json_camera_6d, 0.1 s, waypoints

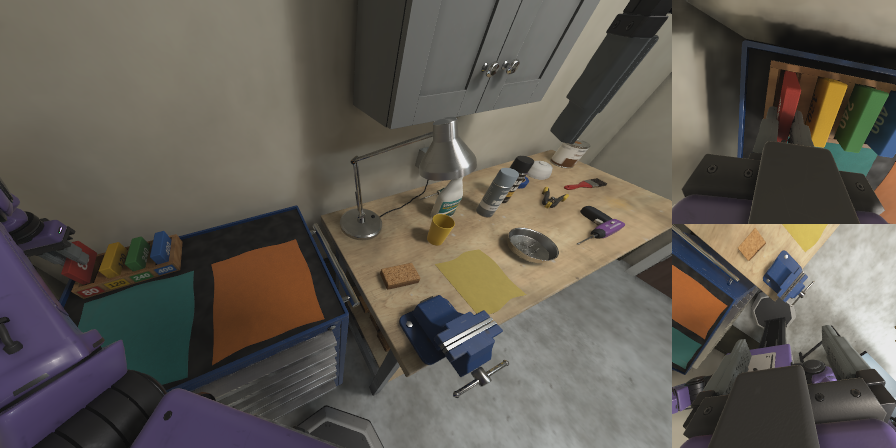R 262 -80 193, 0 71 71, 97 18 -18, 94. L -666 92 573, -6 61 79, 92 -27 27, 19. Base. Head 15 45. Camera 1524, 0 -71 -71
{"right": {"position": [0.262, -0.080, 0.193], "rotation": [0.257, -0.685, 0.682, 0.966, 0.183, -0.180], "gripper": 0.094}, "left": {"position": [-0.666, 0.092, 0.573], "rotation": [-0.381, -0.746, 0.545, 0.923, -0.271, 0.274], "gripper": 0.019}, "base": [0.000, 0.000, 0.000], "head": [0.261, 0.786]}

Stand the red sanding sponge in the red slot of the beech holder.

{"right": {"position": [0.263, -0.081, 0.193], "rotation": [0.257, -0.684, 0.682, 0.966, 0.183, -0.181], "gripper": 0.094}, "left": {"position": [-0.666, 0.103, 0.584], "rotation": [-0.388, -0.679, 0.623, 0.922, -0.276, 0.273], "gripper": 0.010}, "base": [0.000, 0.000, 0.000], "head": [0.259, 0.785]}
